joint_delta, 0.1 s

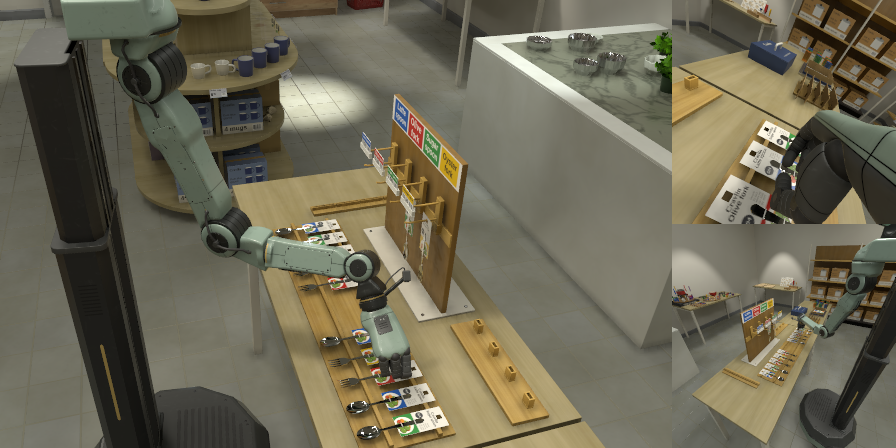R joints 29 16 79 152 67 -115, 580 -354 72, 18 0 -98, 8 -100 1, 2, tips 22 41 129, 24 72 130, 8 52 89, -13 48 79. Torso joints 771. Base. Camera 227 -1398 1201, 15 82 -55, 99 -17 2

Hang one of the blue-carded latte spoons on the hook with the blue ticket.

R520547420463516462499t500500500i500500500m499500500r500500499 B500500500
